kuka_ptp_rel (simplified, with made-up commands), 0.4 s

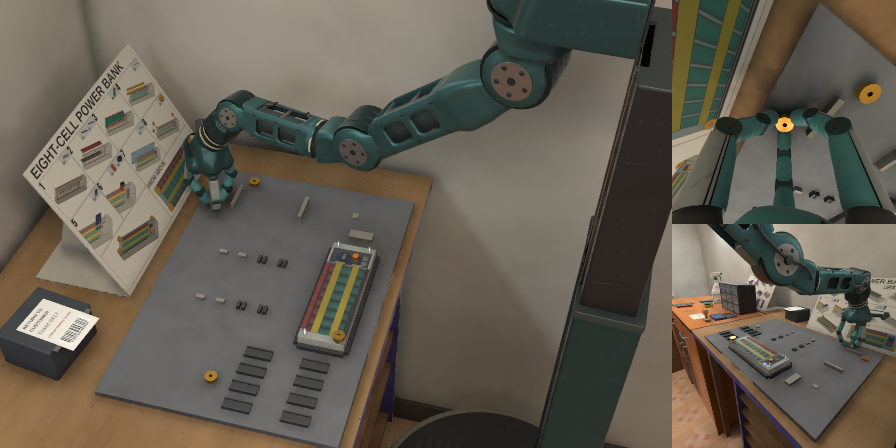R joints 11 42 48 11 -51 162, 654 -96 28, 0 0 -100, -100 -5 0, 18, tips 0 -16 153, 15 9 153, -15 9 152. Torso joints 774. Base. Camera -17 1149 1267, 23 -69 -68, -95 -31 0

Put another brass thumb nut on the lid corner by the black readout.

PTP_REL {A1 0.03, A2 -0.67, A3 5.08, A4 -0.62, A5 -4.30, A6 1.04}
GRIP(1.5)
SET_thumb({thumb_x 0.0, thumb_y 2.0, thumb_z -1.2})
SET_index({index_x -2.1, index_y -1.6, index_z -1.5})
SET_middle({middle_x 2.2, middle_y -1.7, middle_z -1.1})
